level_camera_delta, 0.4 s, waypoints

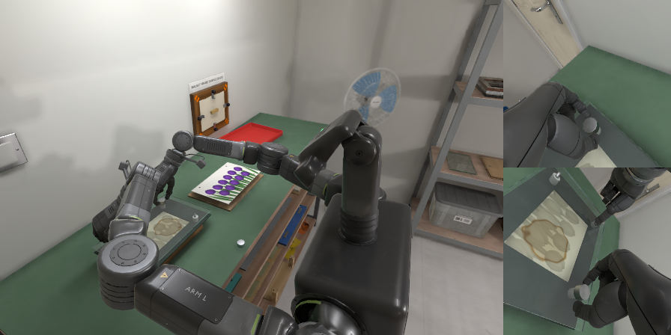R -306 575 767, -19 97 14, -57 0 -82, 16, tips 17 25 124, 16 68 126, 6 45 63, -10 42 56, -22 42 51. L -399 575 588, -15 98 16, 76 1 65, 15, tips 15 -26 124, 15 -69 125, 6 -45 62, -10 -43 56, -22 -42 51. Base. Camera 652, 1 50 87, 100 -1 0

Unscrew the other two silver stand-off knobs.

R501500499492586495503t499499500i499503499m500499511r500498508l501497506 L500499500487586495502t500502500i500499500m500501509r500502506l500502504 B500500500
